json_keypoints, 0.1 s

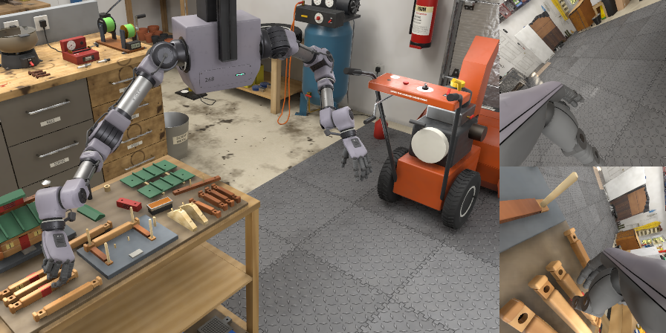R 515 -716 786, 9 -47 -88, 91 39 -12, 22, tips 15 28 124, 22 65 125, 5 65 125, -11 40 67, -27 38 60. L 303 443 739, 0 0 -100, -100 0 0, 96, tips 15 12 123, 26 -105 124, 5 -106 125, -16 -106 122, -40 -102 103. Base. Camera 1726 -664 1755, -79 36 -49, 42 91 -1
{"right": {"points": [504.1, -659.2, 891.5, 495.7, -724.4, 788.9, 533.8, -708.0, 783.9], "thumb": [14.9, 28.5, 124.4], "index": [22.1, 65.3, 125.4], "middle": [5.0, 65.2, 125.4], "ring": [-11.3, 40.0, 66.6], "little": [-27.1, 37.7, 59.9]}, "left": {"points": [303.1, 442.9, 858.5, 245.3, 442.8, 738.4, 361.3, 442.9, 738.6], "thumb": [15.0, 12.0, 123.1], "index": [25.9, -105.4, 124.4], "middle": [5.0, -106.2, 125.3], "ring": [-16.1, -106.3, 121.7], "little": [-39.7, -102.0, 103.2]}, "base": [0.0, 0.0, 0.000]}

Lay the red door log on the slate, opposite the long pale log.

{"right": {"points": [504.5, -658.3, 885.4, 496.2, -723.4, 782.9, 534.2, -707.1, 777.9], "thumb": [15.0, 28.6, 124.8], "index": [22.3, 65.4, 124.9], "middle": [5.0, 65.2, 124.9], "ring": [-11.4, 40.2, 66.1], "little": [-27.1, 37.7, 60.2]}, "base": [-0.2, 0.1, 0.000]}
